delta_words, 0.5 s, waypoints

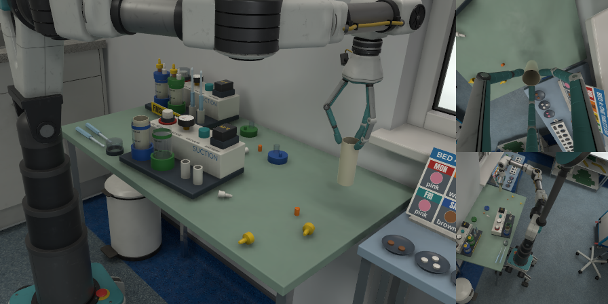R 298 418 939, 1 100 0, 97 -1 -24, 36, tips 0 -26 199, 21 12 199, -21 11 200. Base. Camera 1394, 1 44 90, 100 -3 0

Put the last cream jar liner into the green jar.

R left 189 up 64 away 61 tipaway 0 close 15t500507498i490495497m511494497 B500500500
